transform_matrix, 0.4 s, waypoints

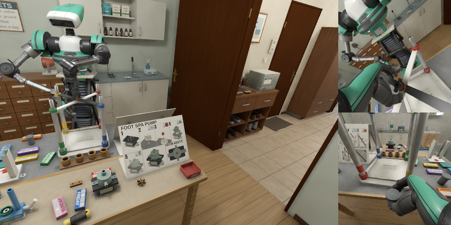R 295 20 97, -7 57 -82, 99 12 -1, 20, tips 15 27 124, 23 62 125, 6 62 125, -10 43 56, -22 42 51. L 506 145 361, 0 0 -100, 95 32 0, 48, tips 14 -15 124, 24 -78 125, 6 -78 125, -10 -40 62, -21 -39 57. Base. Camera 1582 509 772, -88 19 -44, 17 98 8
right matrix: -0.093 0.993 -0.071 0.295 0.814 0.117 0.569 0.020 0.573 -0.005 -0.819 0.097; gripper: 0.020; thumb: 0.015 0.027 0.124; index: 0.023 0.062 0.125; middle: 0.006 0.062 0.125; ring: -0.010 0.043 0.056; little: -0.022 0.042 0.051
left matrix: -0.318 0.948 -0.002 0.506 0.948 0.318 0.000 0.145 0.000 -0.002 -1.000 0.361; gripper: 0.048; thumb: 0.014 -0.015 0.124; index: 0.024 -0.078 0.125; middle: 0.006 -0.078 0.125; ring: -0.010 -0.040 0.062; little: -0.021 -0.039 0.057
base: 0.000 0.000 0.000

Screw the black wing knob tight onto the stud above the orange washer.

right gripper: 0.005; thumb: 0.017 0.046 0.119; index: 0.022 0.051 0.121; middle: 0.006 0.055 0.122; little: -0.022 0.042 0.050
left matrix: -0.529 0.849 -0.002 0.506 0.849 0.529 0.000 0.148 0.001 -0.001 -1.000 0.361; index: 0.023 -0.078 0.125; middle: 0.006 -0.079 0.125; ring: -0.010 -0.040 0.066; little: -0.022 -0.039 0.060
